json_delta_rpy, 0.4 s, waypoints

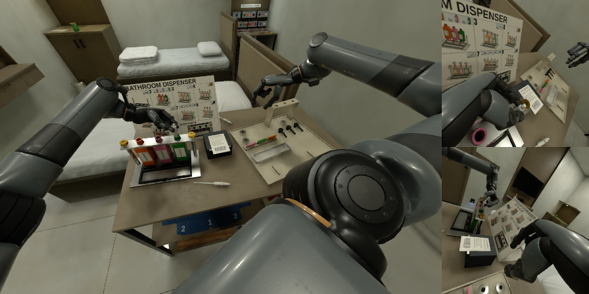R 432 -502 242, 16 30 -94, 82 48 29, 19, tips 17 22 124, 26 72 125, 6 44 75, -13 40 67. L 566 -170 194, -80 -37 -47, -55 76 34, 0, tips 18 -34 124, 24 -57 125, 6 -45 63, -14 -43 56. Base. Head -38 48. Camera 112 -49 564, 53 -41 -74, -62 -79 0

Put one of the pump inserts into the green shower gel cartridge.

{"right": {"position": {"x": 0.1, "y": 0.3, "z": 0.2}, "thumb": {"thumb_x": -0.1, "thumb_y": 0.0, "thumb_z": 0.0}, "index": {"index_x": 0.2, "index_y": 0.0, "index_z": 0.0}, "middle": {"middle_x": 0.0, "middle_y": 0.6, "middle_z": -0.7}, "ring": {"ring_x": -0.2, "ring_y": 0.0, "ring_z": 0.1}}, "left": {"position": {"x": 0.0, "y": 0.2, "z": -20.5}, "rotation": {"roll": 0.0, "pitch": -0.1, "yaw": 0.1}, "thumb": {"thumb_x": 3.0, "thumb_y": -15.0, "thumb_z": -5.0}, "index": {"index_x": -1.0, "index_y": 15.3, "index_z": -6.3}, "middle": {"middle_x": 0.0, "middle_y": 0.0, "middle_z": -0.1}, "ring": {"ring_x": 0.1, "ring_y": 0.0, "ring_z": -0.1}}}
